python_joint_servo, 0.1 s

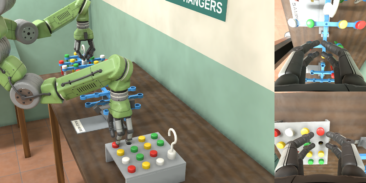R joints 22 -12 36 87 123 145 10, 419 -334 933, 0 0 -100, -1 100 0, 32, tips 18 -24 147, 18 24 147, -18 23 146, -18 -24 147. L joints 19 -17 75 52 124 142 -74, 470 329 1010, -1 0 -100, 100 1 -1, 3, tips 18 9 147, 18 -9 147, -18 -10 147, -18 10 147. Torso joints 826. Base. Camera 76 -1335 1584, 34 84 -41, 93 -38 0
right.servo_j([0.384, -0.209, 0.628, 1.519, 2.140, 2.523, 0.177])
right.gripper.move(0.032)
right.move_thumb(0.018, -0.024, 0.147)
right.move_index(0.018, 0.024, 0.147)
right.move_middle(-0.018, 0.023, 0.146)
right.move_ring(-0.018, -0.024, 0.147)
left.servo_j([0.324, -0.297, 1.302, 0.914, 2.164, 2.487, -1.288])
left.gripper.move(0.003)
left.move_thumb(0.018, 0.009, 0.147)
left.move_index(0.018, -0.009, 0.147)
left.move_middle(-0.018, -0.010, 0.147)
left.move_ring(-0.018, 0.010, 0.147)
torso.move(0.826)
base.move(0.000, 0.000, 0.000)

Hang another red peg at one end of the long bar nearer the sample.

right.servo_j([0.384, -0.208, 0.626, 1.520, 2.142, 2.520, 0.180])
right.gripper.move(0.031)
right.move_index(0.018, 0.024, 0.146)
right.move_middle(-0.018, 0.023, 0.147)
right.move_ring(-0.018, -0.023, 0.147)
left.move_middle(-0.018, -0.009, 0.147)
